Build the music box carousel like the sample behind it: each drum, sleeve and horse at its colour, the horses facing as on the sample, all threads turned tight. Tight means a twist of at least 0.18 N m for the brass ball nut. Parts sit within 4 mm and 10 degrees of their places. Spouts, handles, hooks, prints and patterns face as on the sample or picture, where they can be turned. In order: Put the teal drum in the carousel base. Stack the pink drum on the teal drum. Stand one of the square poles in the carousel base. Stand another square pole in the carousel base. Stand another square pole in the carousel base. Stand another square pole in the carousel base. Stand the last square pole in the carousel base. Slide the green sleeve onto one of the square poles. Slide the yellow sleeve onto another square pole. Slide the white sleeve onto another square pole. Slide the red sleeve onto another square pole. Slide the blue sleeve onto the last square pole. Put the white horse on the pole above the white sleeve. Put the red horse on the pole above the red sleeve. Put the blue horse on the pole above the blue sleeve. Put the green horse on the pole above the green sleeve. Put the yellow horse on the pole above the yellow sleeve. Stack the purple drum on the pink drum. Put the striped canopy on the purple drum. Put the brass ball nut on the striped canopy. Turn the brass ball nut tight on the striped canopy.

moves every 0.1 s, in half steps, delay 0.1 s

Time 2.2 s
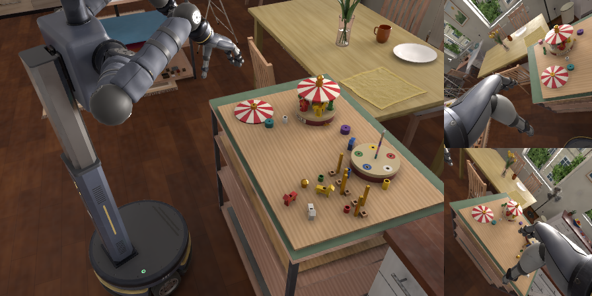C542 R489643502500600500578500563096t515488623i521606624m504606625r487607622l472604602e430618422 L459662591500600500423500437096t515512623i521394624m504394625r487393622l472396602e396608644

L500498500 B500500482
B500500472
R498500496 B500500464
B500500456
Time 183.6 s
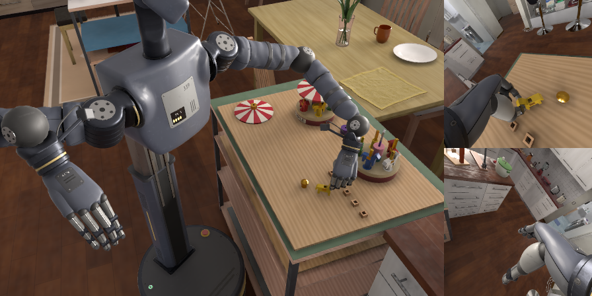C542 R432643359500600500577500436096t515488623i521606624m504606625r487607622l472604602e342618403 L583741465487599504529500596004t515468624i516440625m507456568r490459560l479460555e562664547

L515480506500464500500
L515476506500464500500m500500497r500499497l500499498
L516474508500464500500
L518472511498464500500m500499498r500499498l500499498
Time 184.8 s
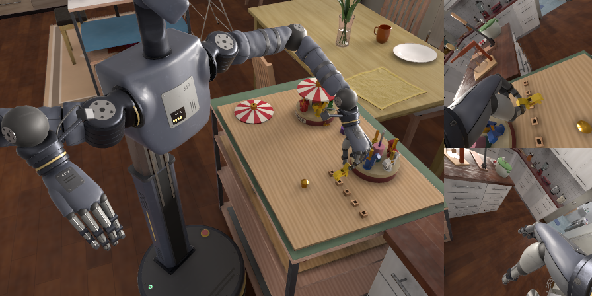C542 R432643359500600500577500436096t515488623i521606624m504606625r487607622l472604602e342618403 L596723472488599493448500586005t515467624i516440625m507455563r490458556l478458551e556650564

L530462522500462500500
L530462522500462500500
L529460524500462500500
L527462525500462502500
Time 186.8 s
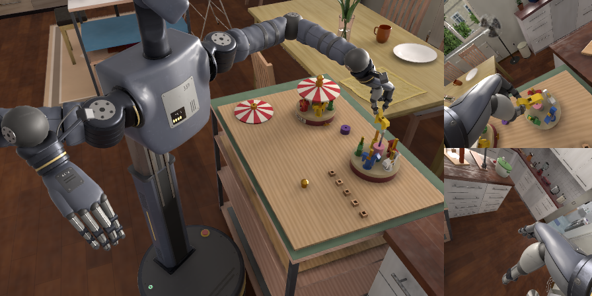C542 R432643359500600500577500436096t515488623i521606624m504606625r487607622l472604602e342618403 L624689503506599487409500459005t515467624i516440625m507455563r490458556l478458551e555642568

L512502528502462500500t502488497i501511497m500500499r500499500
L510506525502462500500
L511512523500462500500
L509516523500462500500
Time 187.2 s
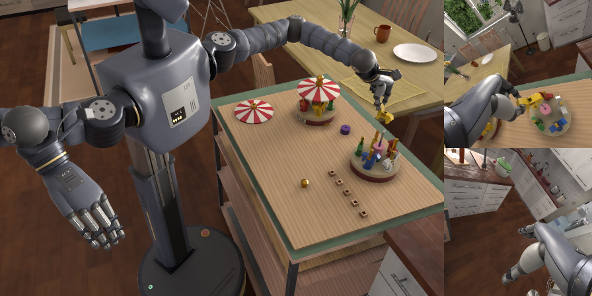C542 R432643359500600500577500436096t515488623i521606624m504606625r487607622l472604602e342618403 L626690509509599489424500435004t516467624i515440626m507455563r490457556l478458551e557643565

L505520520502464500500
L506526518502464500500
L504532516500464500500
L503536513500464500500
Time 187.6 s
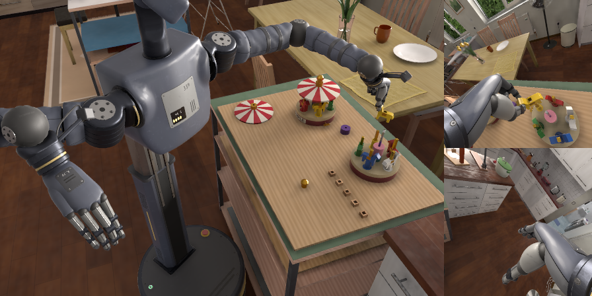C542 R432643359500600500577500436096t515488623i521606624m504606625r487607622l472604602e342618403 L628694514512599492445500416004t516467625i515440626m507455563r490457556l478458551e560646560

L503540511500464500500
L502542507500466500500e514514470
L501528504502480500500e509504482
hold
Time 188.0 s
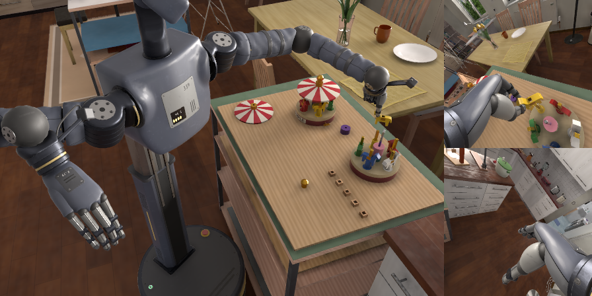C542 R432643359500600500577500436096t515488623i521606624m504606625r487607622l472604602e342618403 L629703516513599496470500405004t516467625i515440626m507455563r490457556l478458551e562649555

L498498500500500500500
hold
L500502500500498500500
L502524500500486500500
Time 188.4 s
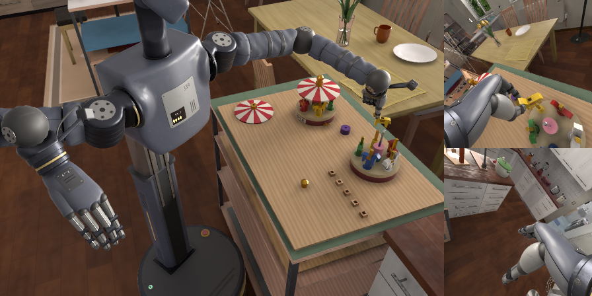C542 R432643359500600500577500436096t515488623i521606624m504606625r487607622l472604602e342618403 L629704517513599496473500404004t516467625i515440626m507455563r490457556l478458551e563649554

L502546500500476500500
L501546502500482500500
L500534500
L500516500
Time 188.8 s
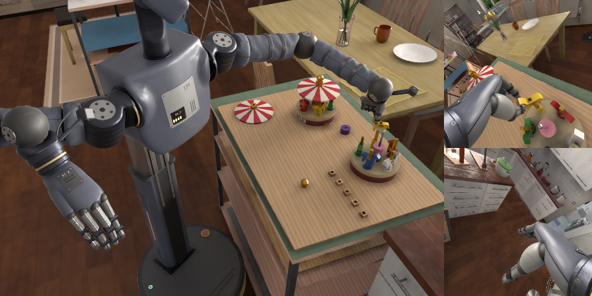C542 R432643359500600500577500436096t515488623i521606624m504606625r487607622l472604602e342618403 L629711517513599498484500401004t516467625i515440626m507455563r490457556l478458551e564652550

L498504501
hold
hold
hold
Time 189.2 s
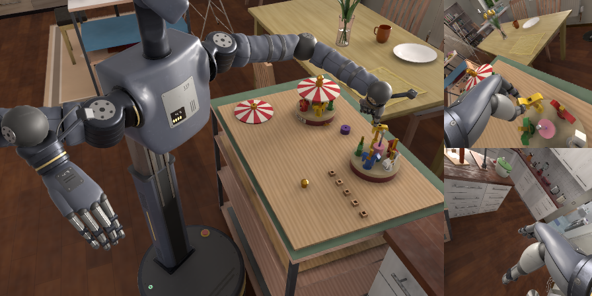C542 R432643359500600500577500436096t515488623i521606624m504606625r487607622l472604602e342618403 L629714517514599498485500401004t516467625i515440626m507455563r490457556l478458551e564653550

L498504500503502497500
L496506501504502493500
L496508501503502495500
L498510501
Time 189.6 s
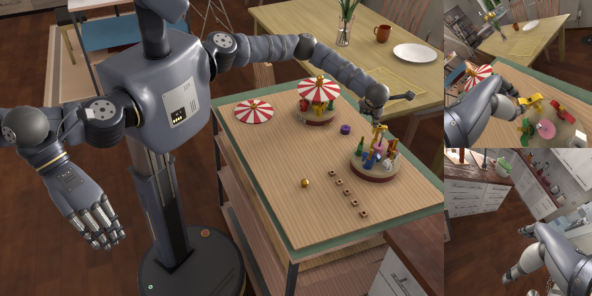C542 R432643359500600500577500436096t515488623i521606624m504606625r487607622l472604602e342618403 L629715517517599500484502401004t516467625i515440626m507455563r490457556l478458551e564653550

L500510500
L502510500
hold
Lt500489497i502512496
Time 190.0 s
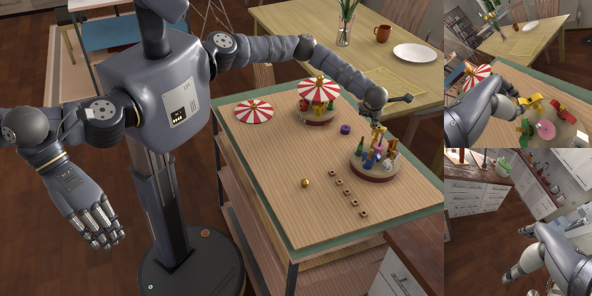C542 R432643359500600500577500436096t515488623i521606624m504606625r487607622l472604602e342618403 L629717517517599500483503401004t516467625i515440626m507455563r490457556l478458551e563654550

hold
hold
L500514500
L500530500
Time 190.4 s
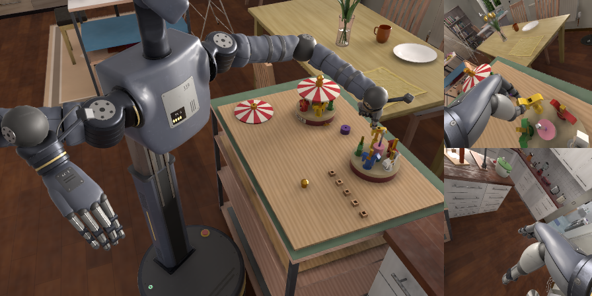C542 R432643359500600500577500436096t515488623i521606624m504606625r487607622l472604602e342618403 L629717517517599500483503401005t515467625i516440626m507455563r490457556l478458551e563654550

L498540500
L498540500
L500530500
L500520500
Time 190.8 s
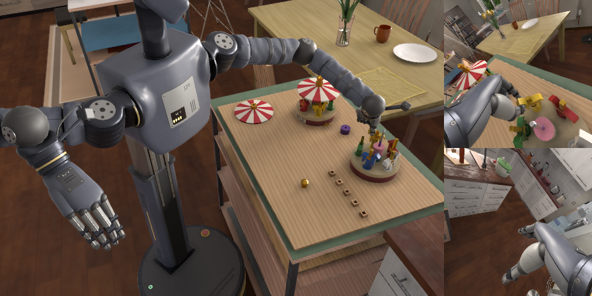C542 R432643359500600500577500436096t515488623i521606624m504606625r487607622l472604602e342618403 L629725517517599500483503401005t515467625i516440626m507455563r490457556l478458551e563657549

hold
L500502500
L500500500
hold
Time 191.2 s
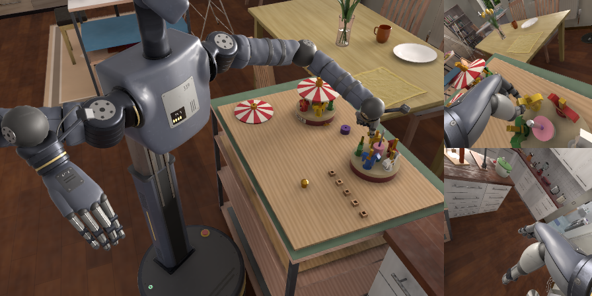C542 R432643359500600500577500436096t515488623i521606624m504606625r487607622l472604602e342618403 L629727517517599500483503401005t515467625i516440626m507455563r490457556l478458551e563658548

Lt501492497i501509497
Lt500497499i500503499
L500498502t500501500i500499500
L500496500t500502500i500498500
L500494500t500503500i500497500
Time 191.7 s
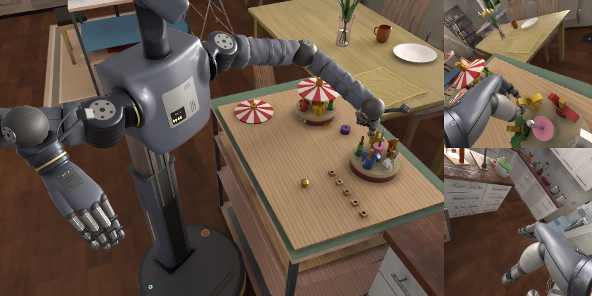C542 R432643359500600500577500436096t515488623i521606624m504606625r487607622l472604602e342618403 L629727517517599500483503401006t515468625i515439626m507455563r490457556l478458551e563658548

L500484500t500504500i499496500
L500468500m500501505r500502504l501502503
L498444500t500501500i500498500l501503505
L498426500m499501508r500502507l500501503
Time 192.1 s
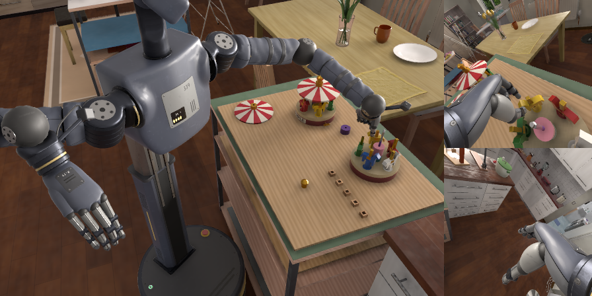C542 R432643359500600500577500436096t515488623i521606624m504606625r487607622l472604602e342618403 L629723517517599500483503401012t515472625i515435626m507456564r490458557l478459552e563657549

L500424500r500500504l500501505e501470511
L500434500m499499504r500500504e502472507
L500452500m500500502l501501504
L500472500m500500502r500500502
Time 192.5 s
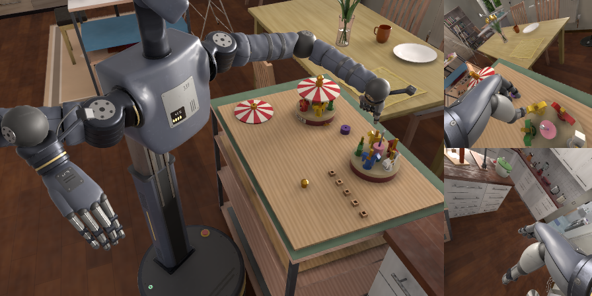C542 R432643359500600500577500436096t515488623i521606624m504606625r487607622l472604602e342618403 L628706517517599500483503401012t515472625i515434626m506456572r490459564l478461558e563650552

L500488500m500500502
Lr500501501
hold
hold
Lt500501500i500498500m500500501
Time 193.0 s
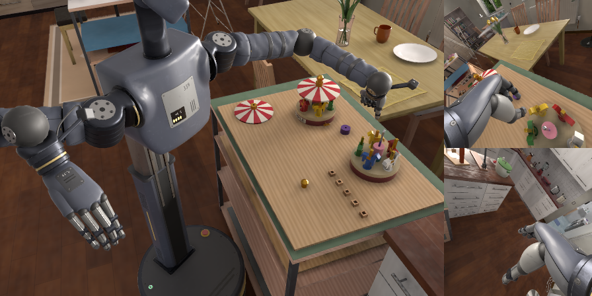C542 R432643359500600500577500436096t515488623i521606624m504606625r487607622l472604602e342618403 L628704517517599500483503401012t515472625i515434626m506457574r490460566l479461560e563650552

Lt500509502i500488502m500499510
Lt500523502i501476502m499486535
Lt500531499i504469499m498463546
Lt501529496i508475496m500447535
Li507486497m501454515
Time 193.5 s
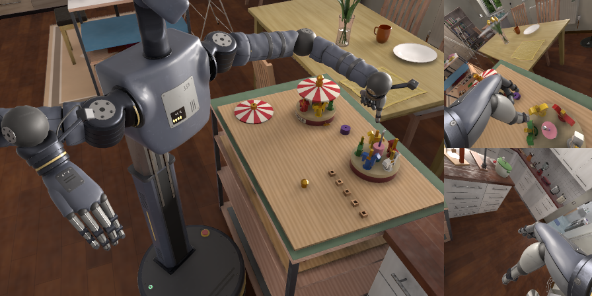C542 R432643359500600500577500436096t515488623i521606624m504606625r487607622l472604602e342618403 L628704517517599500483503401053t515494626i517409628m505442611r490460566l479461560e563650552

Lt500509498i504494498m502473502
Lm501488500
hold
hold
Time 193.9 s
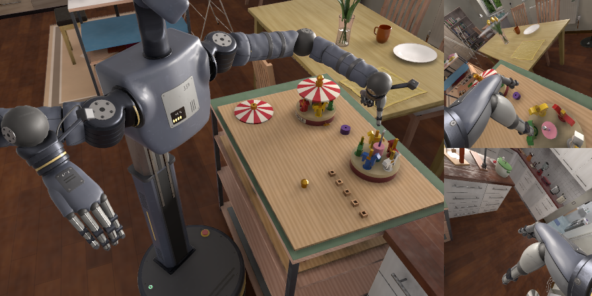C542 R432643359500600500577500436096t515488623i521606624m504606625r487607622l472604602e342618403 L628704517517599500483503401096t515512623i523397625m506395625r490460566l479461560e563650552

L497504512499500498500t500492502i500501500m500503500
L491512527497498495500t500483502i500510500m500512500
L486534548497496495500t500485501
L481554561497498495500t500490500i501506499m500511500
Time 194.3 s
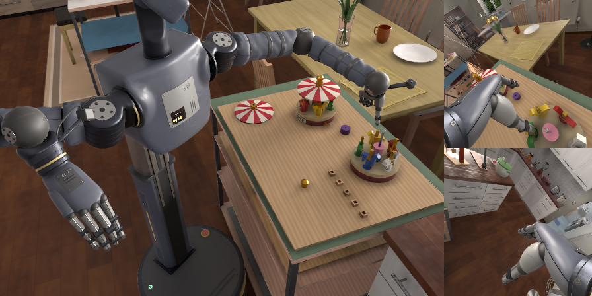C542 R432643359500600500577500436096t515488623i521606624m504606625r487607622l472604602e342618403 L628705520519598499484502401089t515504625i523403627m506399626r490460566l479461560e562650555

L479564569499498496500t500497499i501508499m500511499
L479568569499498496500t500495500i500503500m500505500
L480572565i500504500m500505500
L480572563499498498500i500501500m500501500
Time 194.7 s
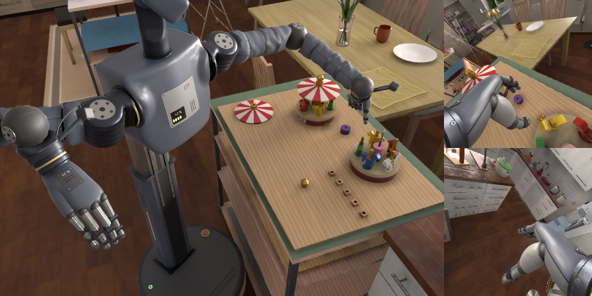C542 R432643359500600500577500436096t515488623i521606624m504606625r487607622l472604602e342618403 L624719534522597498486502401066t515494624i524413626m506412625r490460566l479461560e556650565

L483572562497498495500t500494500i500503500m500503500r500499498l500499498
L483572560t500501500i500499500m500501500r499500500l500499500
L483568551499498496500t500496500i500502500m500504500l500500499
L485558542499498496500t500502500i500501500m500501500r500500501l500500501
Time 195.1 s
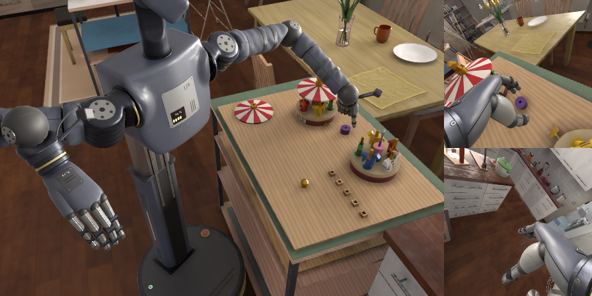C542 R432643359500600500577500436096t515488623i521606624m504606625r487607622l472604602e342618403 L620735547525597497487500401059t515489625i524414626m506415625r490460565l479461559e552650570

L491542527499498498500
L497526514499498498500
L497512503
L498504500
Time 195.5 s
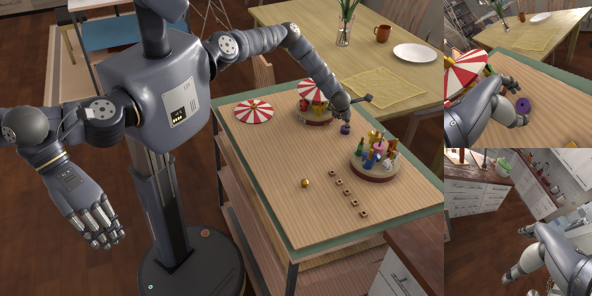C542 R432643359500600500577500436096t515488623i521606624m504606625r487607622l472604602e342618403 L618745554527596496488500401060t515490625i524415626m506416625r490460566l479461560e551651570

hold
hold
L500508500t500497500i500504500m500504500
L500516498t500496500m500505500
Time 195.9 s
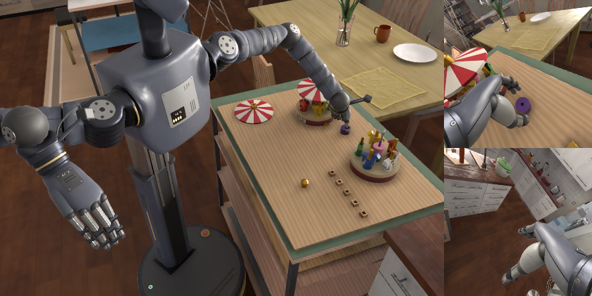C542 R432643359500600500577500436096t515488623i521606624m504606625r487607622l472604602e342618403 L618745554527596496488500401060t515490625i524415626m506416625r490460566l479461560e551652570

L500522498i500504500m500505500
L500524500t500496500i500505500m500505500
L500520500t500496500i500505500m500505500
L500514500t500496500i500505500m500505500
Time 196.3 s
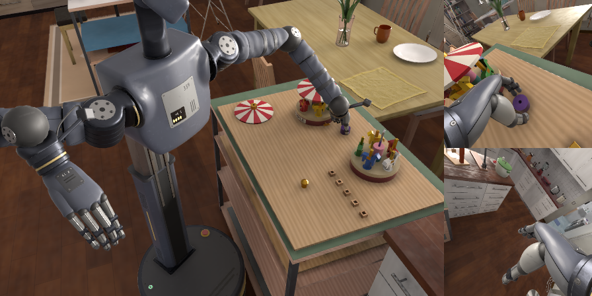C542 R432643359500600500577500436096t515488623i521606624m504606625r487607622l472604602e342618403 L618750554527596497488500401048t515486625i524422626m506423625r490460566l479461560e552654569

L500508500t500496500i500506500m500505500
L500504500t500496500i500506500m500505500
Lt500495500i500506500m500505500
Lt500495500i500506500m500505500
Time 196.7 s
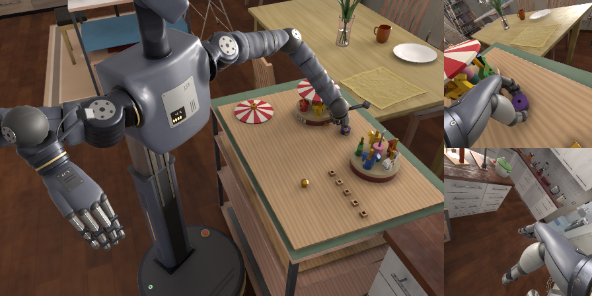C542 R432643359500600500577500436096t515488623i521606624m504606625r487607622l472604602e342618403 L618752554527596496488500401037t515481625i524429626m506429625r490460566l479461560e553656568

Lt500499500i500506500m500505500
Lt500495499i499502499m500502499
L500498500t501487497i499504498m500504498r500500498l500500498
L500490500t501480495i499506498m500506497r500500497l501500497
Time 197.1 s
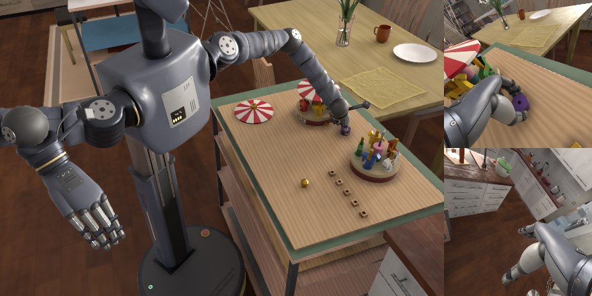C542 R432643359500600500577500436096t515488623i521606624m504606625r487607622l472604602e342618403 L618752554527596496488500401032t515479625i524432625m506432625r490460565l478461559e553656568

L502476500500502500500i499508498m500507497r500500497
L503450495500510500500i499509498m500509497r500500497l501499497
L504428484500518500500i499510498r500500497
L508416469500524500500r500500497l500500498
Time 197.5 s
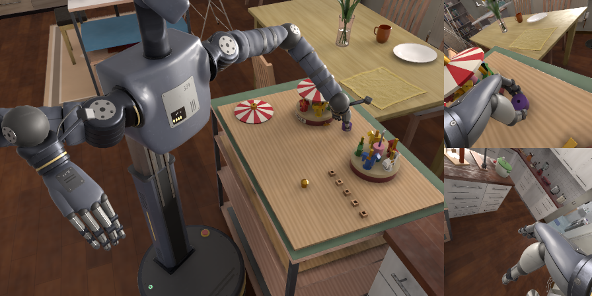C542 R432643359500600500577500436096t515488623i521606624m504606625r487607622l472604602e342618403 L618744553527596495483500401031t515477624i524432625m506431625r490460562l479460556e551652570

L512414451500526500500r500500497l500500498
L515418440500526500500
L519426431500526500500r500499497l500499498
L523432425500524500500
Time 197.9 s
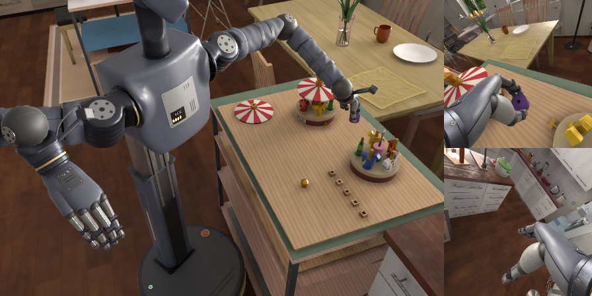C542 R432643359500600500577500436096t515488623i521606624m504606625r487607622l472604602e342618403 L621726541526596490465500407031t515478624i524432625m506431625r490460559l479460553e549645574

L521434423500524500500
L522438421500524500500r499499499l500499499e520500478
L523442417500524500500
L524446413500526500500
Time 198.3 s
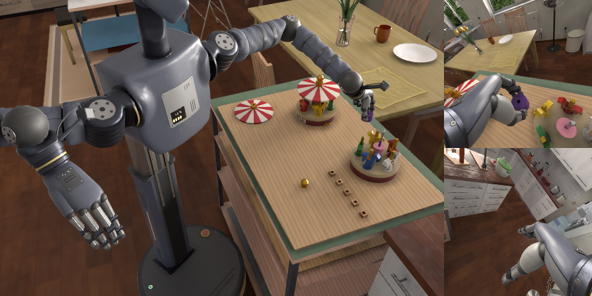C542 R432643359500600500577500436096t515488623i521606624m504606625r487607622l472604602e342617403 L626711524523596486448500415031t515478624i524433625m506431625r490458556l478458551e552645571

L524454413500528500500r500498499
L522468419498530500500
L519482431498532500500
L513500456500528500500
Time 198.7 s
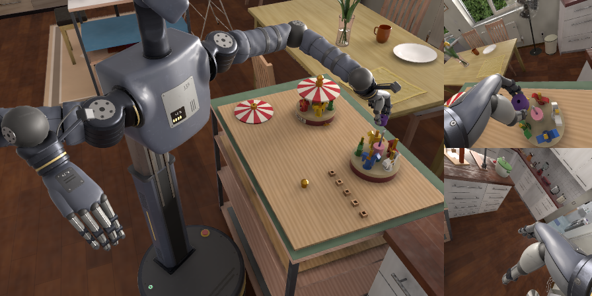C542 R432643359500600500577500436096t515488623i521606624m504606625r487607622l472604602e342617403 L630703506519596481431500428031t515478624i524433625m506431625r490457556l478458551e557647564

L507512479500522498500
L501510494499512498500
L500504500498504500500
hold
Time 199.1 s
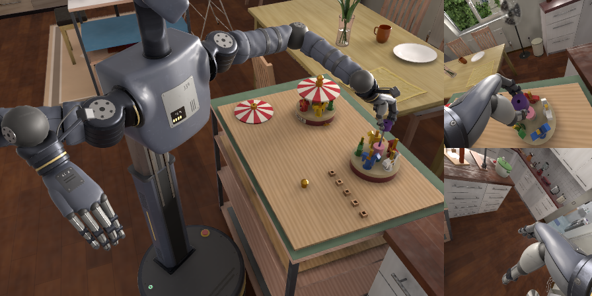C542 R432643359500600500577500436096t515488623i521606624m504606625r487607622l472604602e342617403 L632704501517596478421500438031t515478624i524433625m506431625r490457556l478458551e558648562

hold
hold
L500502502504500501500
L501506502507500504500
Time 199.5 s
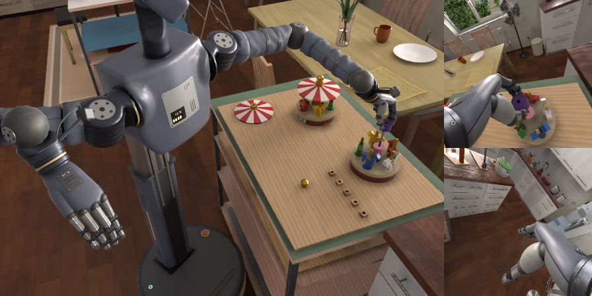C542 R432643359500600500577500436096t515488623i521606624m504606625r487607622l472604602e342617403 L632705501517596479421500438031t515478624i524433625m506431625r490457556l478458551e558649562

L502510500
L500512498502500500500
L500512500
L500508500
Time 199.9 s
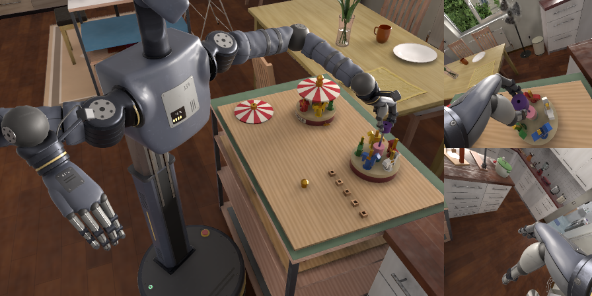C542 R432643359500600500577500436096t515488623i521606624m504606625r487607622l472604602e342617403 L632707501516597482421501438031t515478624i524433625m506431625r490457556l478458551e559649561

hold
hold
Lt502483496
hold
L500504500
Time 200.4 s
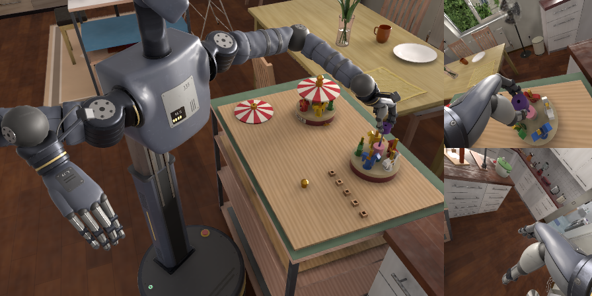C542 R432643359500600500577500436096t515488623i521606624m504606625r487607622l472604602e342617403 L632707501516597481421501438031t515478624i524433625m506431625r490457556l478458551e559650561

L500516500
L498530500
L500548502
L500560500
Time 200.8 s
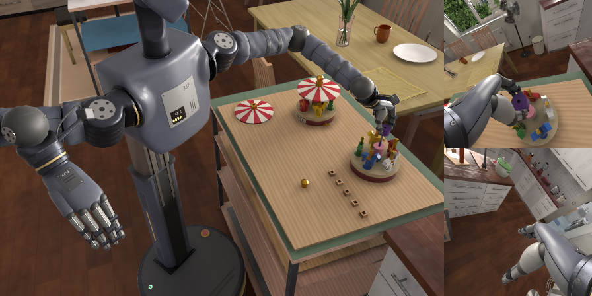C542 R432643359500600500577500436096t515488623i521606624m504606625r487607622l472604602e342617403 L632712501516597481421501438031t516478624i524432625m506432625r490457556l478458551e559652560

L498556500e505512489
L500544500
L500530500500500500500
L500520500
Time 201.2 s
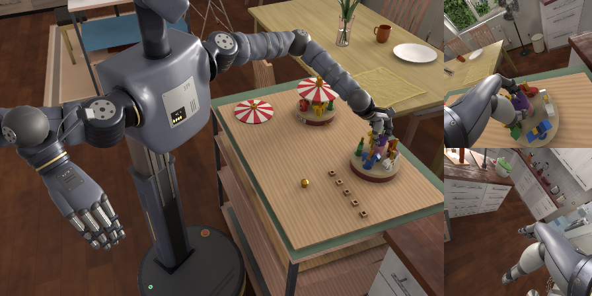C542 R432643359500600500577500436096t515488623i521606624m504606625r487607622l472604602e342618403 L632723501516597481421501438031t516478624i524432625m506432625r490457556l478458551e560654558

L500510500
hold
hold
hold
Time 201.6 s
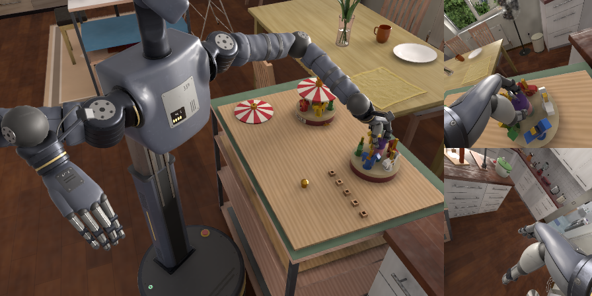C542 R432643359500600500577500436096t515488623i521606624m504606625r487607622l472604602e342618403 L632725501515597482421501438031t516478624i524432625m506432625r490457556l478458551e560655557

hold
Le496516501
Le488530505
L498500500e489534501
Le489532501
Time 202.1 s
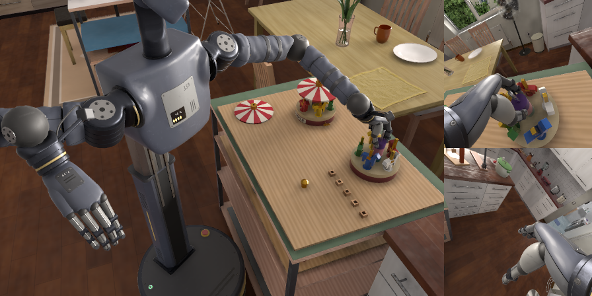C542 R432643359500600500577500436096t515488623i521606624m504606625r487607622l472604602e342617403 L632725501515597482421501438031t516478624i524432625m506432625r490457556l478458551e558660558

Le487534501
Le488536497
Le486538497
L500500500e485542494
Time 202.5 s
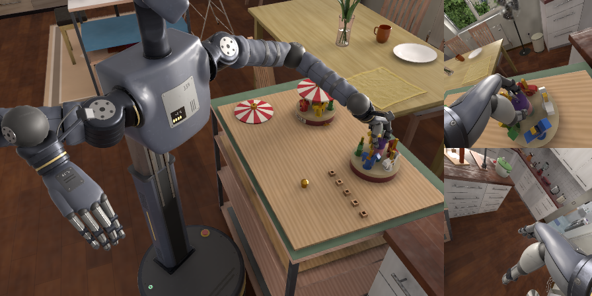C542 R432643359500600500577500436096t515488623i521606624m504606625r487607622l472604602e342618403 L632725501515597482421501438031t516478624i524432625m506432625r490457556l478458551e556665558

Le483544492
Le482546489
Le481548485
Le480548483
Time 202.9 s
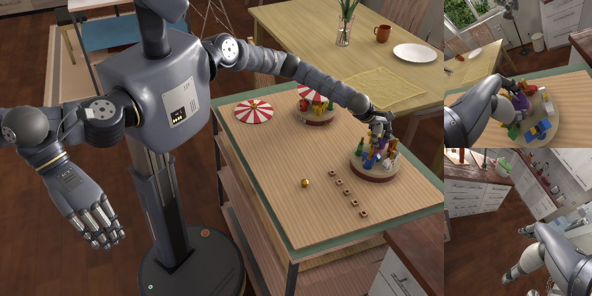C542 R432643359500600500577500436096t515488623i521606624m504606625r487607622l472604602e342618403 L632725501515597481421500438031t516478624i524432625m506432625r490457556l478458551e552675557

Le477550478
Le476554471
Le479548470
Lt500483496
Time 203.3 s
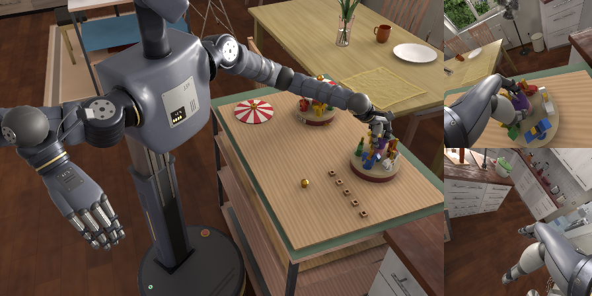C542 R432643359500600500577500436096t515488623i521606624m504606625r487607622l472604602e342617403 L632725501515597481421500438031t516478624i524432625m506432625r490457556l478458551e547686552

hold
hold
L500498500t500489498i499506498m500506498
Lt500497500i500501500m500501500
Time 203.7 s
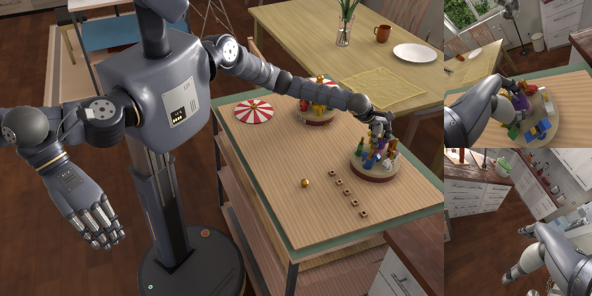C542 R432643359500600500577500436096t515488623i521606624m504606625r487607622l472604602e342618403 L632725501515597482421501438031t515478624i524433625m506432625r490457556l478458551e546689550

L500496500t500501500i500499500m500499500
L500494500t500502500i500497500m500498500
L500480500t500503500i500496500m500497500
L499466504500502500500t500505500i500493500m500494500r500501501l500500501
